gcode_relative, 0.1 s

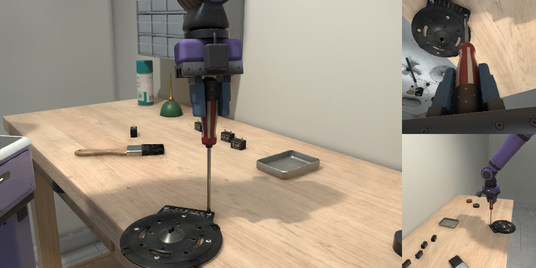R 778 82 197, 9 -19 -98, 91 42 0, 27. Camera 836 -494 331, -12 95 -29, 99 13 1

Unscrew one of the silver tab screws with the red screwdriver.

G91 G1 X0.5 Y1.0 Z0.0 A-0.2 B0.0 C11.2 S17.6
